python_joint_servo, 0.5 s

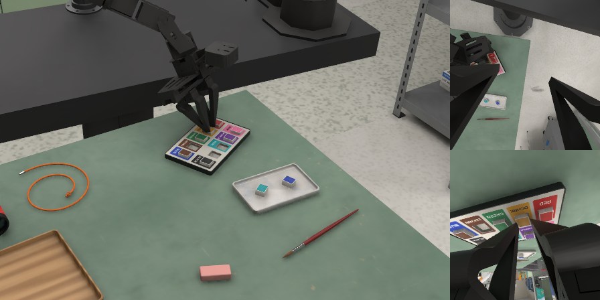R joints 64 41 73 -23 42 45, 372 48 26, 43 26 -87, -55 84 -1, 17. L joints 47 7 81 4 95 46, 311 178 236, -9 0 -100, 3 100 0, 66. Camera 1256 -425 719, -69 40 -60, 46 88 5
right.servo_j([1.118, 0.721, 1.274, -0.409, 0.734, 0.782])
right.gripper.move(0.017)
left.servo_j([0.826, 0.129, 1.411, 0.067, 1.664, 0.796])
left.gripper.move(0.066)

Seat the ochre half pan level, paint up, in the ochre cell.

right.servo_j([1.119, 0.719, 1.265, -0.394, 0.757, 0.761])
right.gripper.move(0.025)
